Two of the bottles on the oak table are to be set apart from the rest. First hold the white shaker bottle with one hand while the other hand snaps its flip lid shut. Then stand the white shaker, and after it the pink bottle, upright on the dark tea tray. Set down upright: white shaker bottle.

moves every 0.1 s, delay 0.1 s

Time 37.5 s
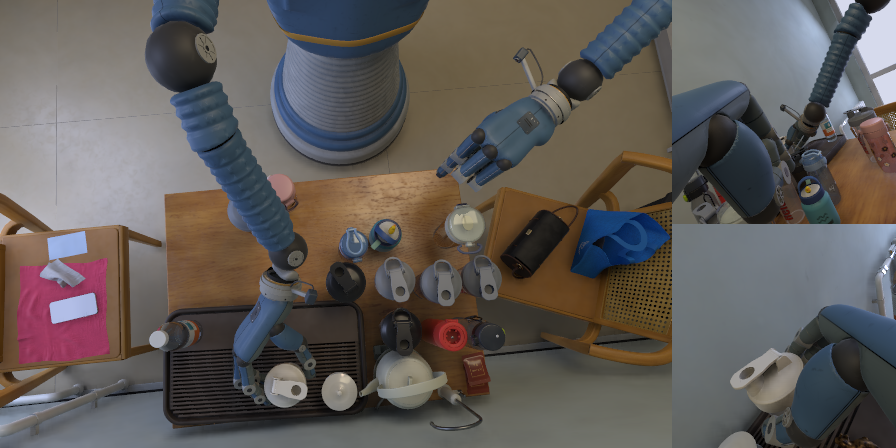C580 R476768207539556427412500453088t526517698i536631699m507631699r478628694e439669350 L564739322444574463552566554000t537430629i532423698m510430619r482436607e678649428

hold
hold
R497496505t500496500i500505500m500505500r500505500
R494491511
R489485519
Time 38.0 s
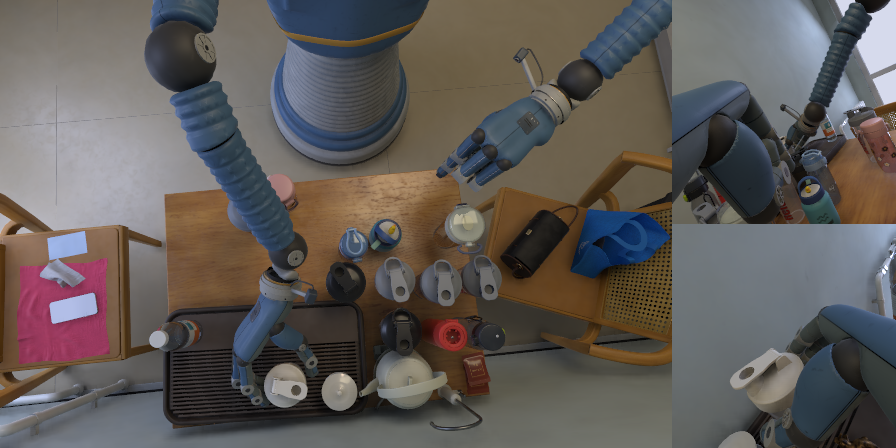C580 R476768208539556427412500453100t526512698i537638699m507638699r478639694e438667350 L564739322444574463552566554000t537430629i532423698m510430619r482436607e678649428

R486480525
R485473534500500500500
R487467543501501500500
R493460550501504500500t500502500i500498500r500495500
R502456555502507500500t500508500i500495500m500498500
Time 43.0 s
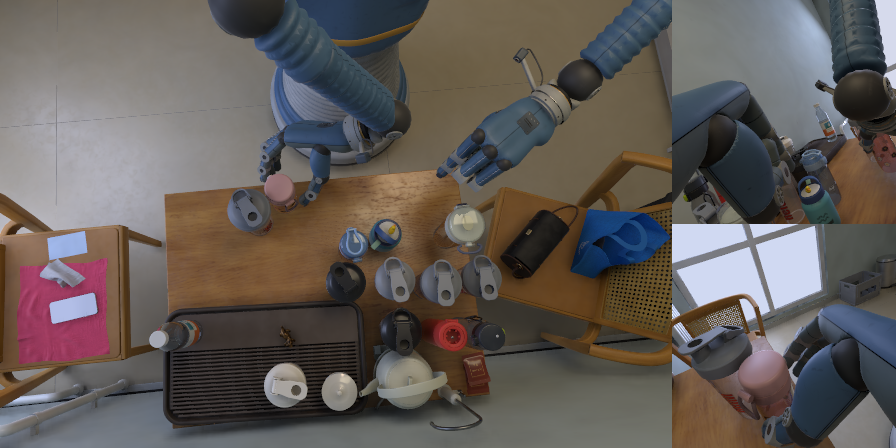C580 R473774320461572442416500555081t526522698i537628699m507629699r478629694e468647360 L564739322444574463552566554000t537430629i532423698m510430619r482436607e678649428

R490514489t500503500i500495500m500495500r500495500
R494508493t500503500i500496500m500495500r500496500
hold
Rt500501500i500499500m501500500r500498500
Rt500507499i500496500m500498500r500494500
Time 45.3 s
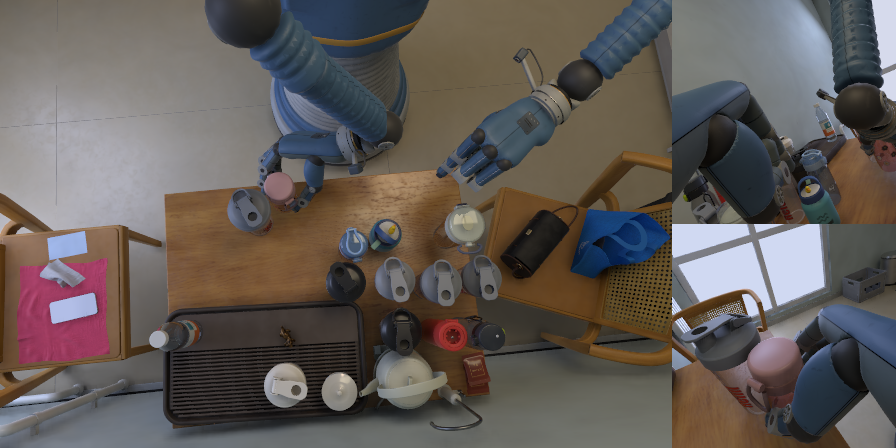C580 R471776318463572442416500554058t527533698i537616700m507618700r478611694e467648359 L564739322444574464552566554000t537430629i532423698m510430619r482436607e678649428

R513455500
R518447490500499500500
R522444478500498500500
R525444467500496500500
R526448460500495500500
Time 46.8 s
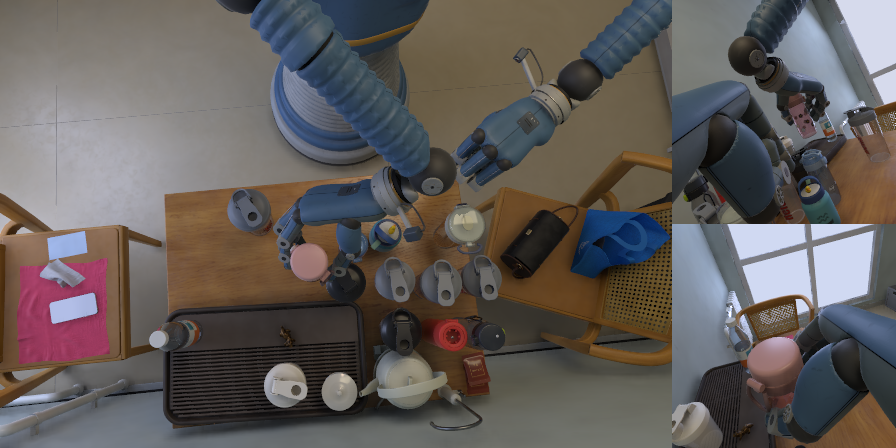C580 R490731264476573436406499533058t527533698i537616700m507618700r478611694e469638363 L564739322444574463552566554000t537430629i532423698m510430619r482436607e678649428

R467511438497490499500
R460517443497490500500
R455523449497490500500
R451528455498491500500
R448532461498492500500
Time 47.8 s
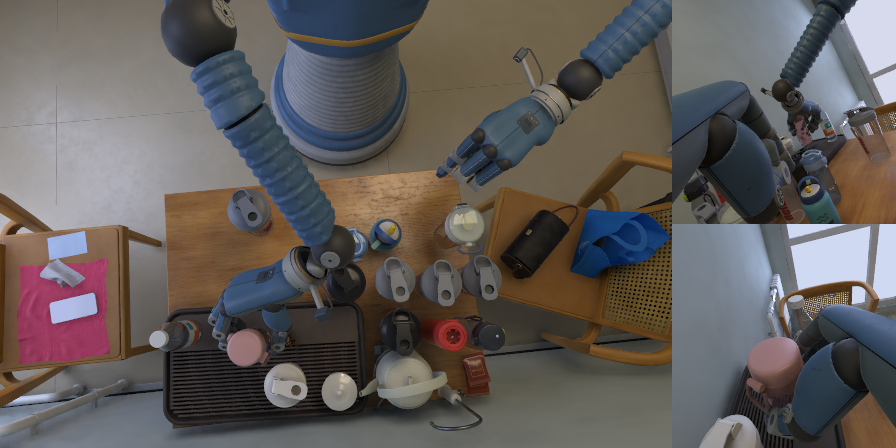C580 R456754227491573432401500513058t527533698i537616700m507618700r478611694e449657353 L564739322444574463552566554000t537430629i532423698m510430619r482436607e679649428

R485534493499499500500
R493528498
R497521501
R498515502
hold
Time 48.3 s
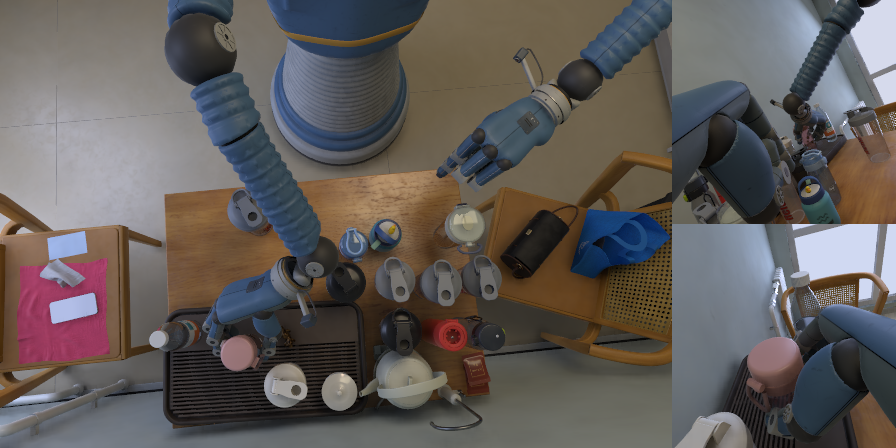C580 R453766224492572431401500512058t527533698i537616700m507618700r478611694e448666351 L564739322444574463552566554000t537430629i532423698m510430619r482436607e679649428

hold
R499499502
R499499502
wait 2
R499500502
R499501502
R499503502
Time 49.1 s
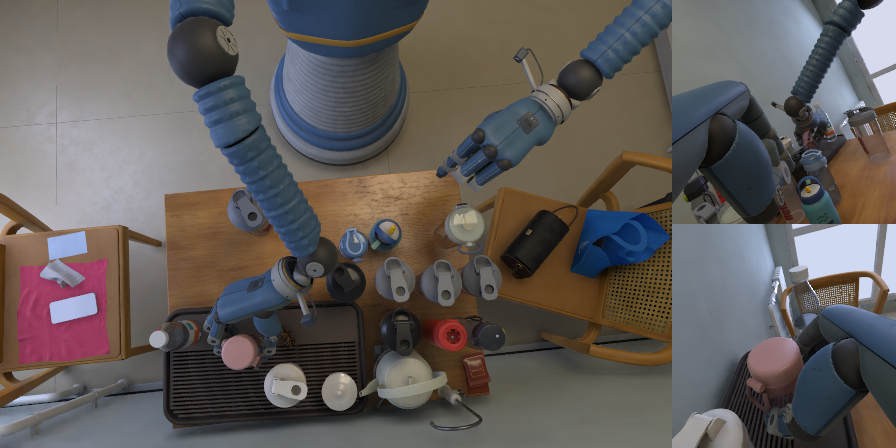C580 R453768225492572431401500512058t527533698i537616700m507618700r478611694e449667351 L564739322444574463552566554000t537430629i532423698m510430619r482436607e678649428

R499503501
R499504501
R499504502
R499504502
R499503502
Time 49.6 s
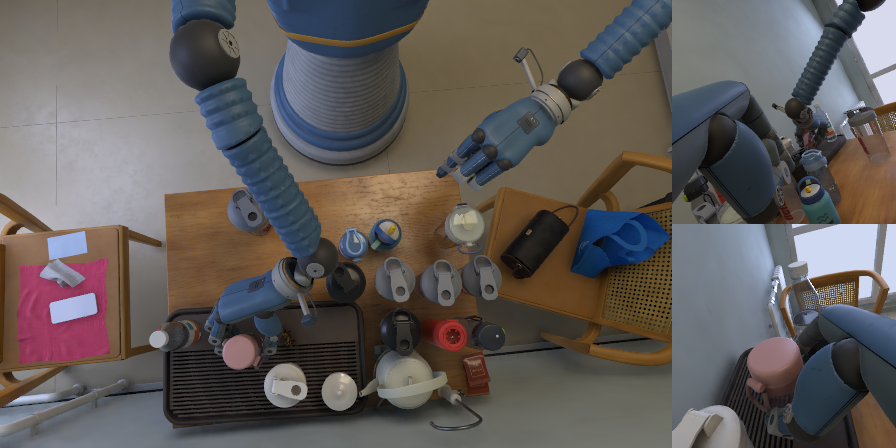C580 R453770224492572431401500512058t527533698i537616700m507618700r478611694e449668351 L564739322444574463552566554000t537430629i532423698m510430619r482436607e678649428

R499498502
hold
hold
hold
hold
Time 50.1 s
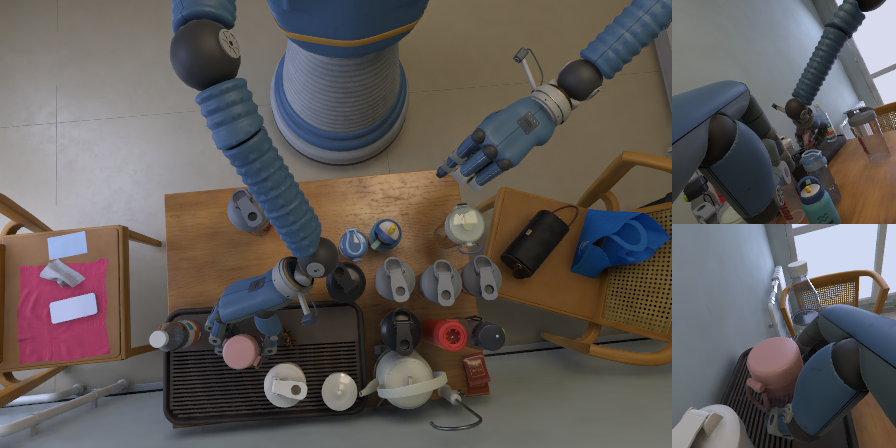C580 R453770225492572431401500512058t527533698i537616700m507618700r478611694e449668351 L564739322444574463552566554000t537430629i532423698m510430619r482436607e678649428

hold
Rt500518497i500489498m500493498
Rt500507499i500496499m500497499
Rt500499500i500501500m500501500r500501500
Rt500498500i500502500m500502500r500502500
Rt500497500i500503500m500503500r500504500
Rt500497500i500504500m500504500r500505500
Rt500490500i500511500m500510500r500516500
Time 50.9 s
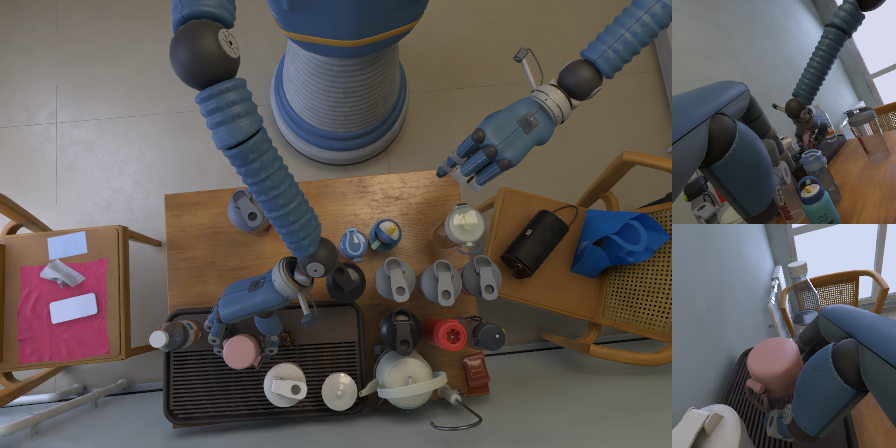C580 R453770225492572431401500512066t527529698i537620700m507622700r478615694e449668351 L564739322444574463552566554000t537430629i532423698m510430619r482436607e678649428

Rm500508500r500515500
hold
hold
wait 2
R499498502t500498500i500502500m500502500r500502500
R499493507t500496500i500505500m500504500r500505500
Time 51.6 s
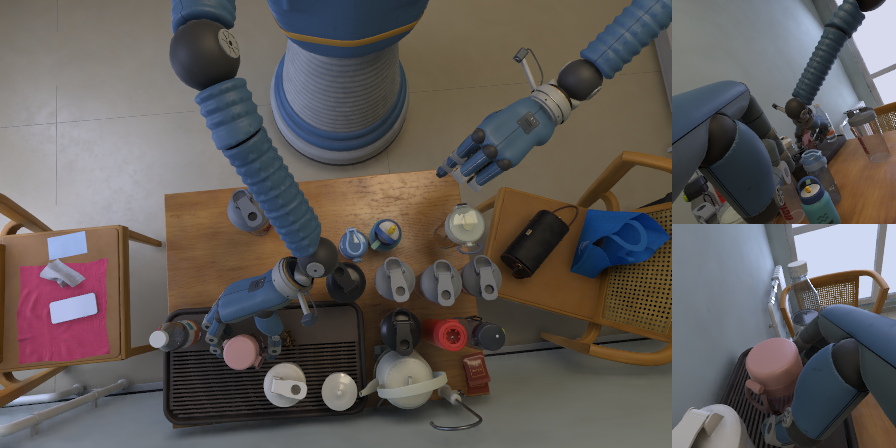C580 R453770225492572431401500512084t527520698i537630700m507630700r478630694e449668351 L564739322444574463552566554000t537430629i532423698m510430619r482436607e678649428

R500487512i500504500
R501479519
R502474524
R502467531
R500460537
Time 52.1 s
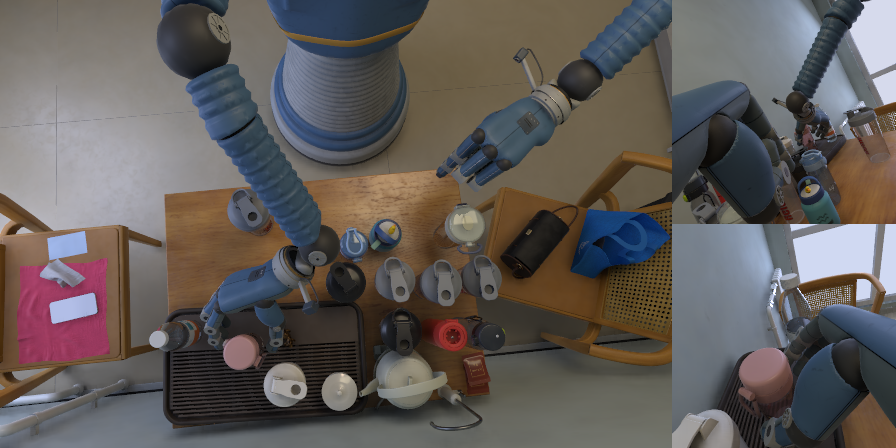C580 R454762232492571431401500512091t527517698i537633700m507633700r478635694e446657353 L564739322444574464552566554000t537430629i532423698m510430619r482436607e678649428

R492456541
R481455542
R469461540
R461469538
R460476535
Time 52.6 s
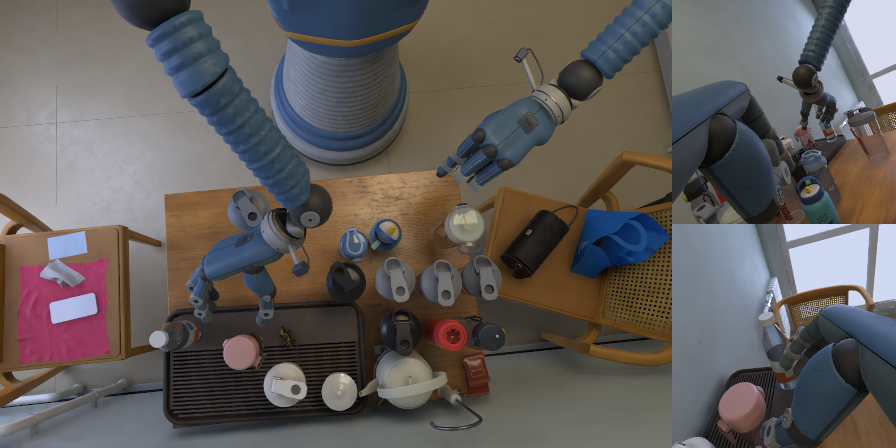C580 R447746248492571430401500511091t527516698i537633700m507633700r478635694e434635361 L564738322444574464552566554000t537430629i532423698m510430619r482436607e678649428

R464481530
R472484524
R479488517
R486492511
hold
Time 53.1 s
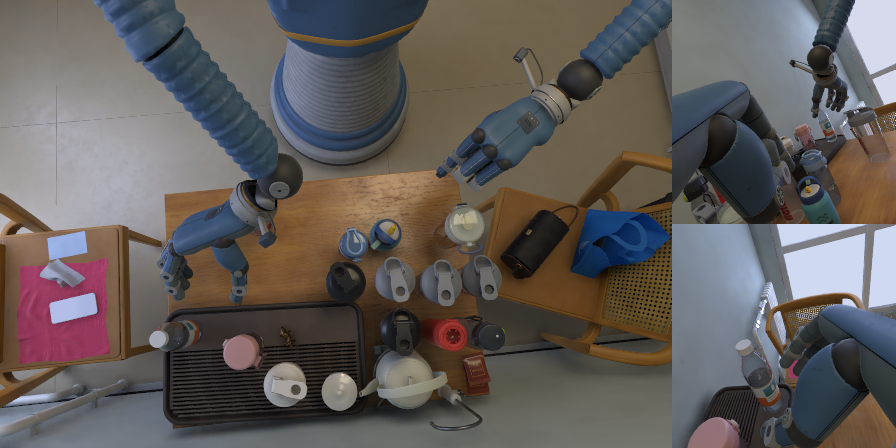C580 R436740257493572431401500511091t527516698i537633700m507633700r478635694e423626367 L564739322444574463552566554000t537430629i532423698m510430619r482436607e678649428

hold
hold
hold
hold
hold
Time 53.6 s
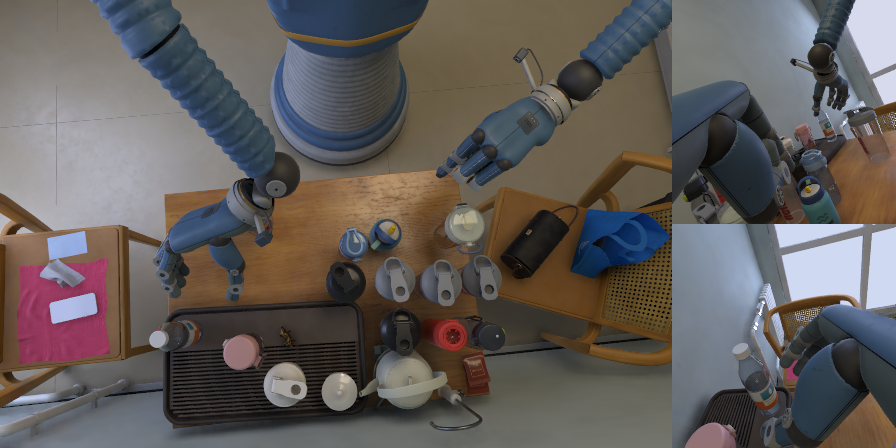C580 R435740258492572431401500512091t527516698i537633700m507633700r478635694e423626367 L564739322444574463552566554000t537430629i532423698m510430619r482436607e678649428

hold
hold
hold
hold
hold
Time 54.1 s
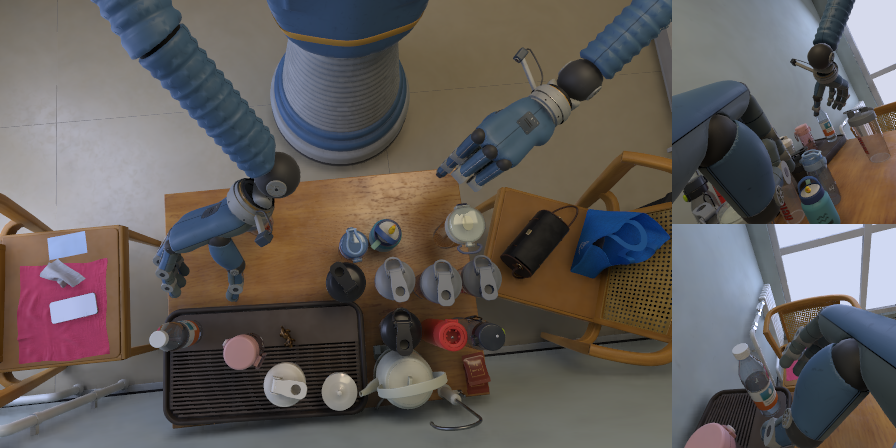C580 R435740258492572431401500512091t527516698i537633700m507633700r478635694e423626367 L564739322444574463552566554000t537430629i532423698m510430619r482436607e678649428

done
